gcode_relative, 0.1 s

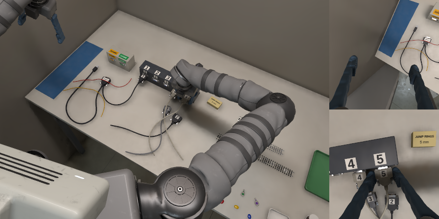R 525 -417 56, 19 -16 -97, -67 -74 0, 40. L 702 90 372, 25 28 -93, -41 -84 -36, 124. Camera -54 -178 977, 50 -12 -86, -20 -98 2

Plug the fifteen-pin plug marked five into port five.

T1 G91 G1 X-2.6 Y2.7 Z0.0 A0.0 B0.0 C0.0 S0.1
